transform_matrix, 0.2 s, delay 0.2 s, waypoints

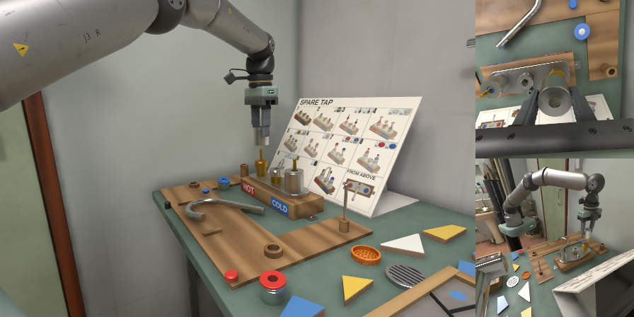R 735 33 184, -1 1 -100, 53 85 0, 45. Base. Camera 76 -345 285, 80 56 -23, 56 -82 -4
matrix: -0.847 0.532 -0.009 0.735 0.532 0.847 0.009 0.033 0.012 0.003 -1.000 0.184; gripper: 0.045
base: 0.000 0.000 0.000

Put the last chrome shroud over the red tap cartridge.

matrix: -0.849 0.529 -0.001 0.740 0.529 0.849 0.006 0.036 0.004 0.004 -1.000 0.176; gripper: 0.040
